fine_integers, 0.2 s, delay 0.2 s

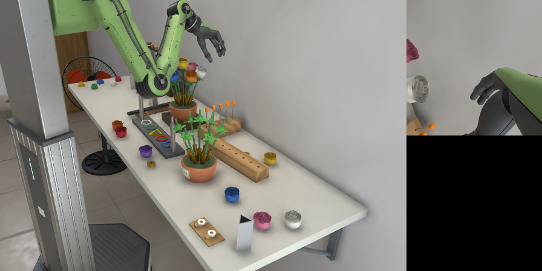R 474 -291 1153, 15 -45 -88, 99 12 11, 60, tips 15 9 124, 24 84 125, 6 85 125, -10 40 66. Base. Camera -580 -1155 1492, 67 59 -45, 66 -75 2
47445,-29094,115260,18111,19818,-3334,6030,1516,927,12442,2375,8449,12542,629,8464,12522,-996,4019,6629,0,0,0

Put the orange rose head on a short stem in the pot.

47335,-29190,115277,18108,19818,-3312,6037,1511,940,12440,2375,8449,12537,632,8512,12517,-998,4020,6571,-4310,-68,336
